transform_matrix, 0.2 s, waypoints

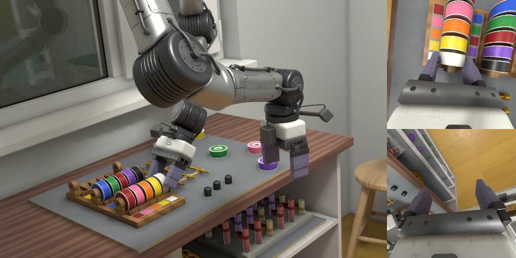R 329 -118 147, 0 0 -100, 64 -77 1, 94. L 14 -15 64, -33 -55 -77, -86 52 0, 52. Camera 453 -1286 628, -25 92 -31, 97 23 -10
right matrix: 0.771 0.637 0.004 0.329 0.637 -0.770 -0.005 -0.118 0.000 0.006 -1.000 0.147; gripper: 0.094
left matrix: -0.394 -0.857 -0.331 0.014 -0.660 0.515 -0.547 -0.015 0.640 0.003 -0.769 0.064; gripper: 0.052

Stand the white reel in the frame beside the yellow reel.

right matrix: 0.770 0.637 0.004 0.329 0.637 -0.770 -0.004 -0.118 0.000 0.006 -1.000 0.147
left matrix: -0.394 -0.857 -0.332 0.014 -0.660 0.515 -0.547 -0.015 0.639 0.004 -0.769 0.063; gripper: 0.047
